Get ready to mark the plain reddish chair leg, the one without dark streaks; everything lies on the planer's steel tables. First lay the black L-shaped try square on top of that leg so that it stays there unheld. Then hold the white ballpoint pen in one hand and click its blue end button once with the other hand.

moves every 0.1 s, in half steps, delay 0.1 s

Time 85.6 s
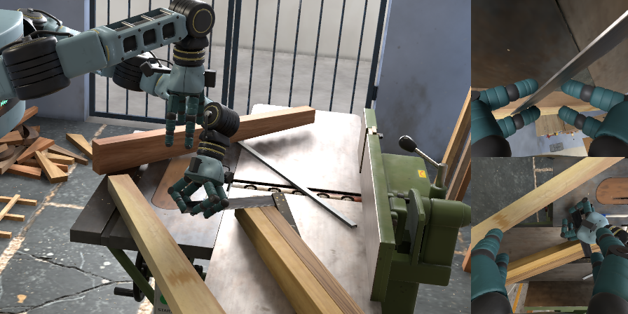C523 R485638612500600500511500599112t519434631i519566631m481566631r481434631e423599569 L491695627481583448576480439021t519519609i519481609m481482609r481518609e447640710

L498504500503518495500t500495500i500505500m500505500r500495500
L498502500503518493500t500495500i500505500m500505500r500495500
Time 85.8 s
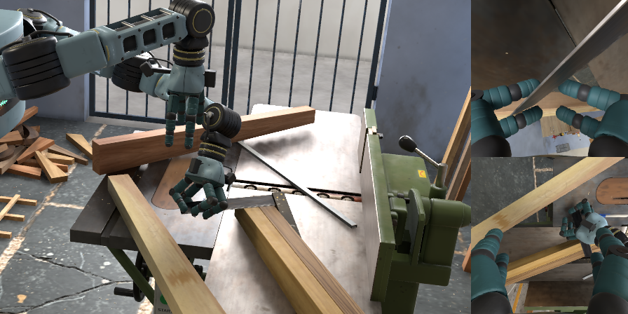C523 R485638612500600500511500599112t519434631i519566631m481566631r481434631e423599569 L491695627479584450573479434015t519516609i519484609m481485609r481515609e447640708

L496502501505520493500t500495500i500505500m500505500r500495500
L496500503505522491500t500495500i500505500m500505500r500495500
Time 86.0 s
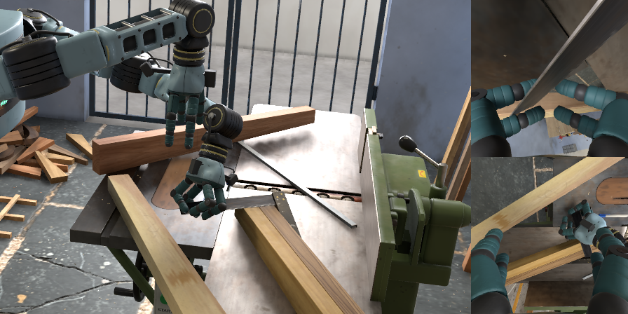C523 R485638612500600500511500599112t519434631i519566631m481566631r481434631e423599569 L491696627478585452569479430010t519513609i519487609m481488609r481512609e447639705

L496498503505524491500t500495500i500505500m500505500r500495500
L498496502503524491500t500495500i500505500m500505501r500495500
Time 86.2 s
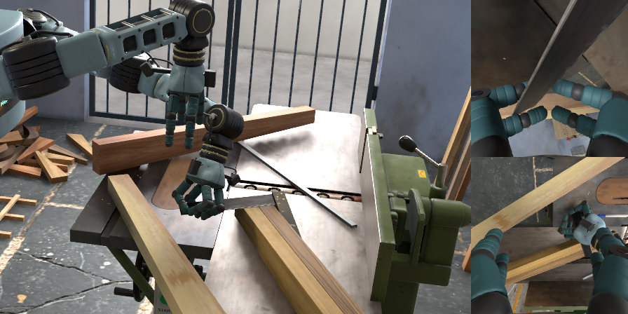C523 R485638612500600500511500599112t519434631i519566631m481566631r481434631e423599569 L491696627476586455563478426004t519510609i519490609m481491609r481509609e446639702

L496496503501518494500t500495500i500500499m500504501r500495500
Lt500498497i500506495m500504497r500495496
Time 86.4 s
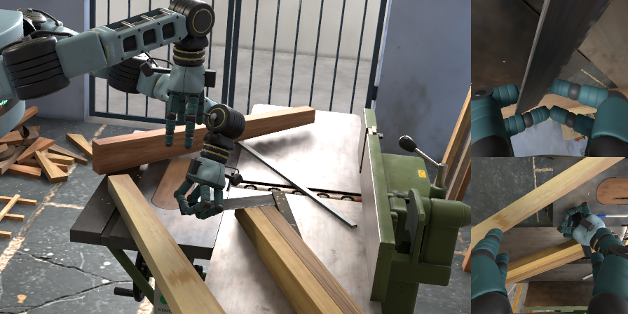C523 R485638612500600500511500599112t519434631i519566631m481566631r481434631e423599569 L491696627475587458557478421000t519507609i519491610m481493609r481507609e446638700

Lt500494493i500513488m500510489r500489489
Lt500490489i500520481m500517482r500483481
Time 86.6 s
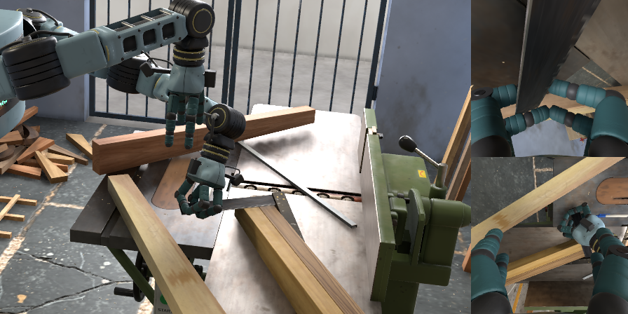C523 R485638611500600500511500599112t519434631i519566631m481566631r481434631e423599569 L491696627475587458555477420000t519505609i519491610m481494609r481506610e445638698

Lt500490489i500518481m500517482r500483481
L496494503t500489491i500517484m500517485r500482483
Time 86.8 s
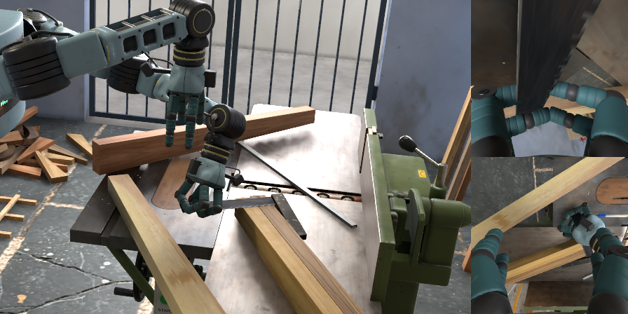C523 R485638612500600500511500599112t519434631i519566631m481566631r481434631e423599569 L491696627474587458555478420000t519504606i519496607m481496606r481505607e445638698

L494484503497500496500
L492470503491500495500
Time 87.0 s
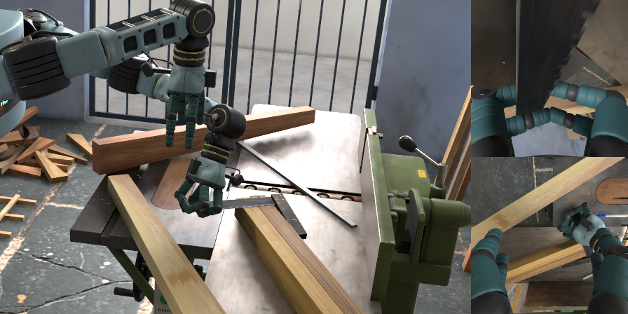C523 R485638611500600500511500599112t519434631i519566631m481566631r481434631e423599569 L491695627474587458555478420000t519504606i519496607m481496605r481505607e445638698

L487450506485498494500t500489490i500517482
L483432511479498493500
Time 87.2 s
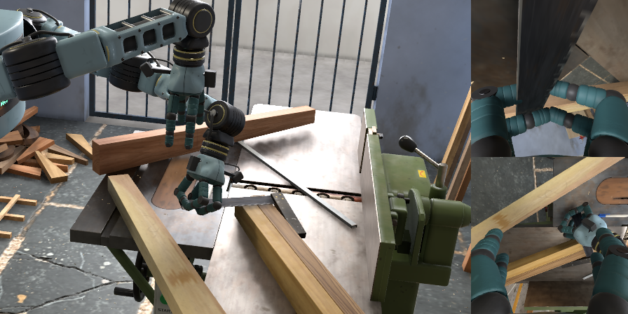C523 R485638611500600500511500599112t519434631i519566631m481566631r481434631e423599569 L490694627475587457555476420000t519504607i519495608m481496606r481505607e446637701

L481420519474494492500i500518481r500482482
L482416531474490492500
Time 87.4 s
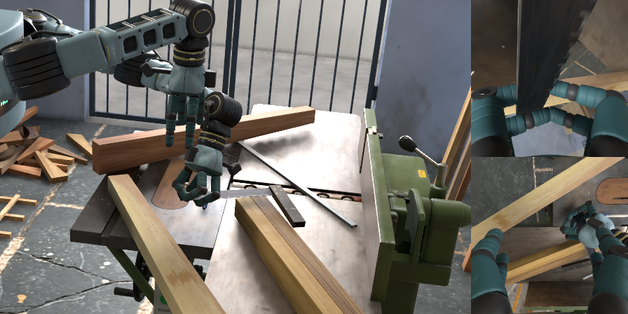C523 R485638611500600500511500599112t519434631i519566631m481566631r481434631e423599569 L489687628477584450555469423000t519505607i519495608m481496606r481505607e448637708

L493432560479474493500
L506450590487460494500
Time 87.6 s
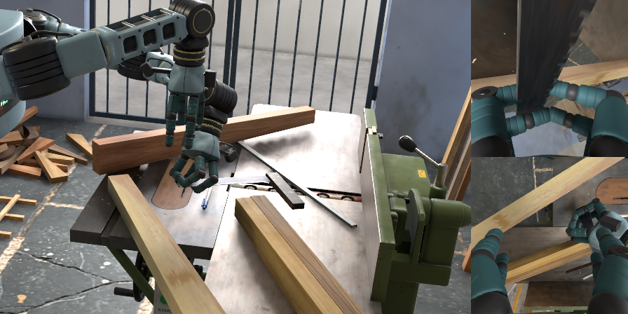C523 R485638612500600500511500599112t519434631i519566631m481566631r481434631e423599569 L488680630481580443557462427000t519505607i519495608m481496606r481505607e448636718

L515474615493448497500
L521486628500442498500
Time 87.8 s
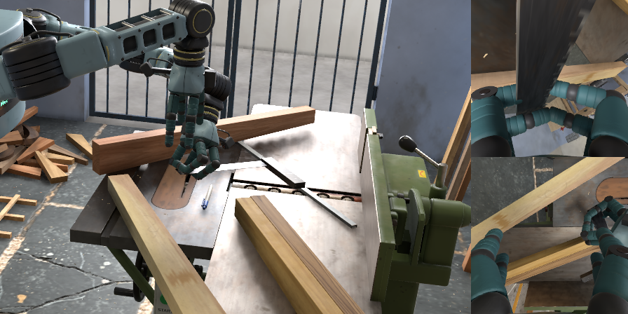C523 R485638611500600500511500599112t519434631i519566631m481566631r481434631e423599569 L488677635488578439563459434000t519505607i519495608m481496606r481505607e448636729

L526496632502438500500
L528498631504438499500
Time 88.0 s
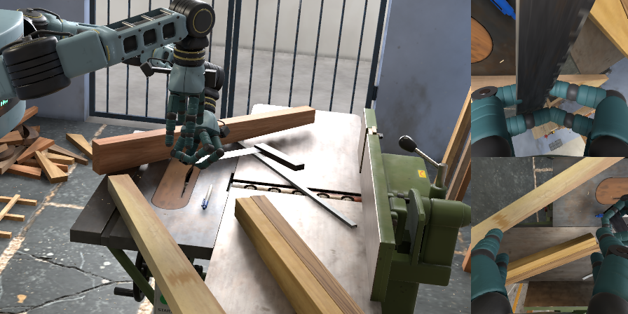C523 R485638612500600500511500599112t519434631i519566631m481566631r481434631e423599569 L491675649501578437576458450000t519505607i519495608m481496606r481505607e444635742

L528498629504438499500
L528498629506438499500
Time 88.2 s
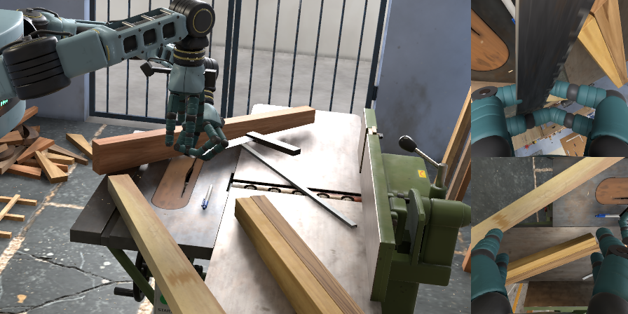C523 R485638612500600500511500599112t519434631i519566631m481566631r481434631e423599569 L493675657510578438582459461000t519505607i519495608m481496606r481505607e440634752

L528498629506438499500
L528498629506438499500
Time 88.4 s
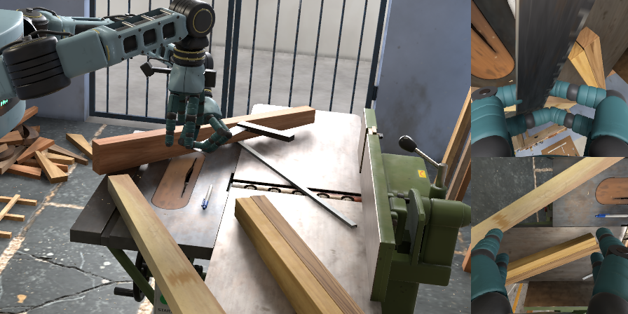C523 R485638612500600500511500599112t519434631i519566631m481566631r481434631e423599569 L497675672524579443589459481000t519505607i519495608m481496606r481505607e435632759

L527498627506438499500
L527498627506438499500
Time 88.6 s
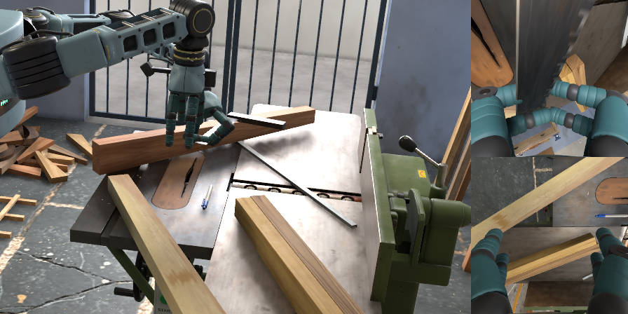C523 R485638612500600500511500599112t519434631i519566631m481566631r481434631e423599569 L500675683534579449591459497000t519505607i519495608m481496606r481505607e430631766

L527498625506438499500
L529500623506438499500e460486532
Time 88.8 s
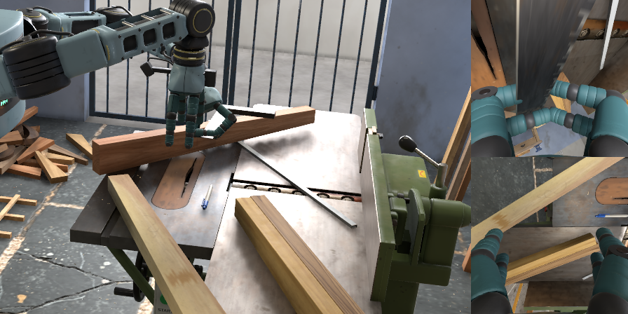C523 R485638612500600500511500599112t519434631i519566631m481566631r481434631e423599569 L502675691540579455591459510000t519505607i519495608m481496606r481505607e425630770

L525512610506444499500
L522524592506454499500
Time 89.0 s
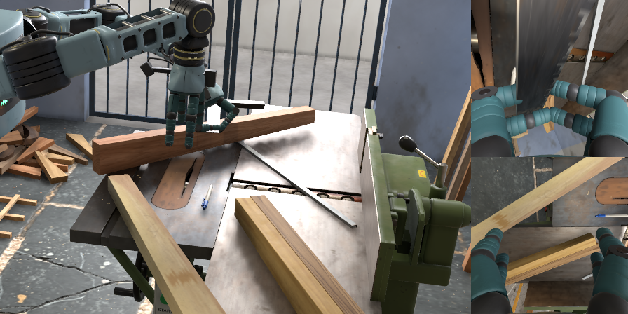C523 R485638612500600500511500599112t519434631i519566631m481566631r481434631e423599569 L505676705550580466586459530000t519505607i519495608m481496606r481505607e421629774

L513534559506472499500
L506534527
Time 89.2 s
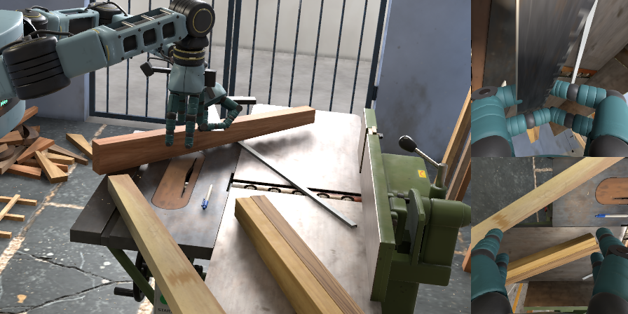C523 R485638612500600500511500599112t519434631i519566631m481566631r481434631e423599569 L507678713554580473582459540000t519505607i519495608m481496606r481505607e418629775

L501524508
hold
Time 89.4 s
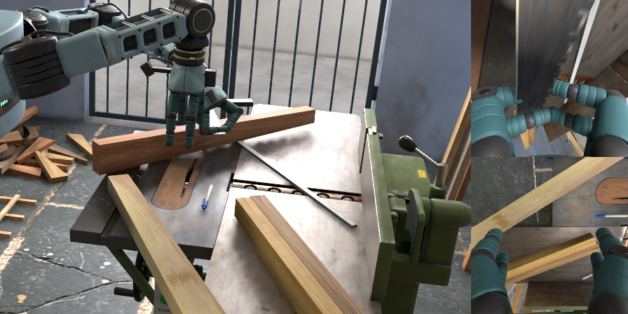C523 R485638612500600500511500599112t519434631i519566631m481566631r481434631e423599569 L508681715554580475581459543000t519505607i519495608m481496606r481505607e417630776

L496502499504498501500
hold
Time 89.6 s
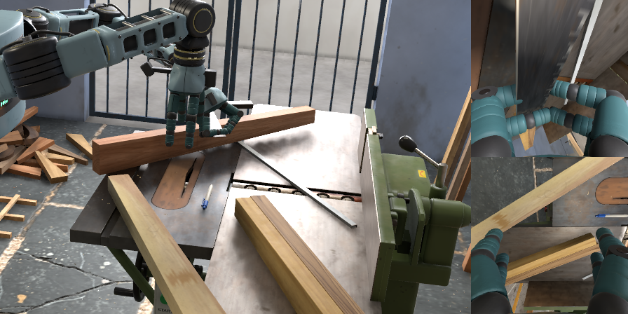C523 R485638612500600500511500599112t519434631i519566631m481566631r481434631e423599569 L508682715555580475580458543000t519505607i519495608m481496606r481505607e418630776

hold
hold
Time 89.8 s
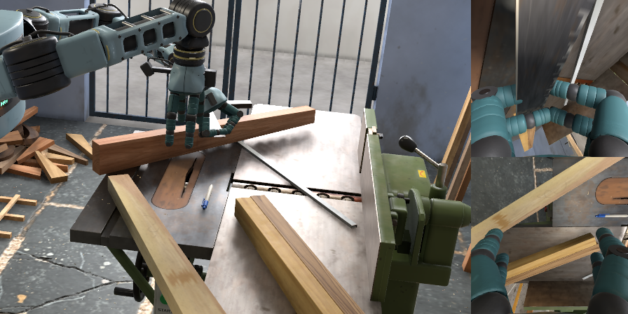C523 R485638612500600500511500599112t519434631i519566631m481566631r481434631e423599569 L508682715554580476580459543000t519505607i519495608m481496606r481505607e418630776

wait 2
L497496496
hold
L497496496
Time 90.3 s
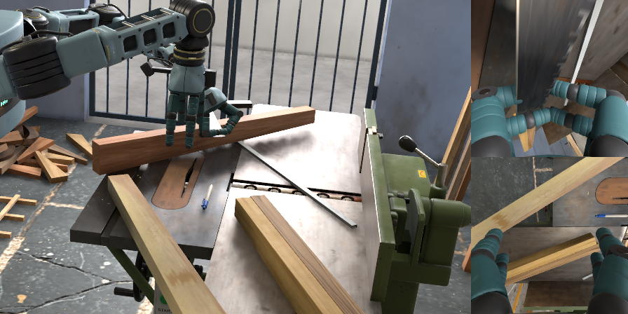C523 R485638612500600500511500599112t519434631i519566631m481566631r481434631e423599569 L508682715554581476580459543000t519505607i519495608m481496606r481505607e418630776

L497496496
hold
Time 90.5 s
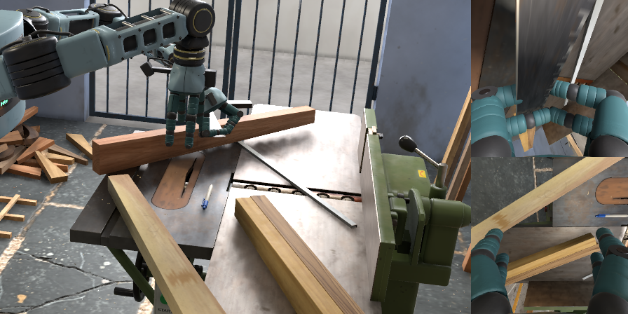C523 R485638612500600500511500599112t519434631i519566631m481566631r481434631e423599569 L508682715554581476580459543000t519505607i519495608m481496606r481505607e418630775

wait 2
L500506498506502501500
L500516500507506505500
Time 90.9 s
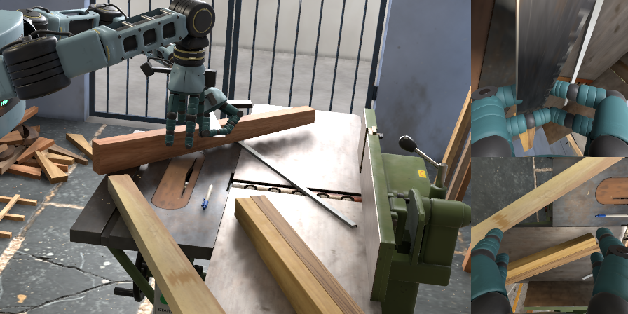C523 R485638612500600500511500599112t519434631i519566631m481566631r481434631e423599569 L508682715554581476580459543000t519505607i519495608m481496606r481505607e418630775

L502532500509508509500
L502540500510508511500
